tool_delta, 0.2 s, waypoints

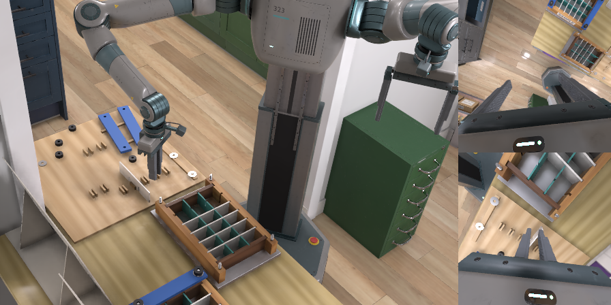R -140 1341 1458, 0 100 -1, -40 0 -92, 19. L 487 867 1170, 0 100 0, -96 0 28, 128. Base. Camera 2320, 5 65 76, 100 -7 0

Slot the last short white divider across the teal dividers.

R432489512500499545500 L500501499 B500500500
